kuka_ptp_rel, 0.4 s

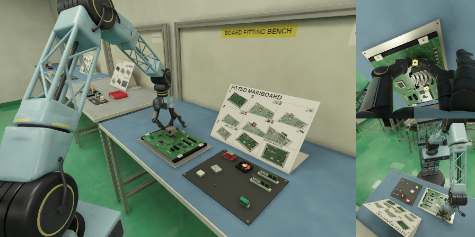R joints -10 39 -13 92 11 50 49, 785 12 53, 1 0 -100, 56 -83 0, 10, tips 0 -19 175, 30 103 173, 0 14 177, -30 102 173. Torso joints 447. Base. Camera -105 -378 527, 86 30 -41, 31 -95 -5

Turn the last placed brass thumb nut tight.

PTP_REL {A1 -0.02, A2 0.06, A3 -0.05, A4 -0.10, A5 0.05, A6 0.05, A7 0.26}
GRIP(7.5)
SET_thumb({thumb_x 0.0, thumb_y -29.2, thumb_z 13.8})
SET_index({index_x 0.0, index_y -1.2, index_z 0.8})
SET_middle({middle_x 0.0, middle_y 42.1, middle_z 25.7})
SET_ring({ring_x 0.0, ring_y -1.2, ring_z 0.8})
